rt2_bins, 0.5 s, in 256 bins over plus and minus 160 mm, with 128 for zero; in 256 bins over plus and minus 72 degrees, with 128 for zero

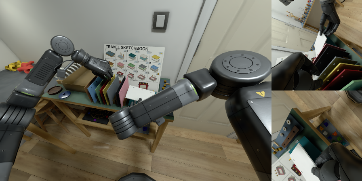R 481 7 897, 99 -8 -9, -10 -14 -99, 0, tips 15 41 124, 16 55 126, 4 51 126, -12 45 119, -27 50 109. L 573 197 965, 42 -6 -91, 14 99 0, 1, tips 15 -35 125, 16 -58 126, 7 -44 74, -10 -41 66, -22 -39 60. Base. Head 4 33. Camera 172 8 1259, 73 6 -68, 7 -100 -1

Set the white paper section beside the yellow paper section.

0 139 127 124 129 128 129 255 128 127 128 127 127 127 128 128 128 128 128 128 128 128 128 128 128 128 128 128 128 252 128 128 128 128 128 128 128 128 128 128 128 128 128 128 128 128 128 128 128 128
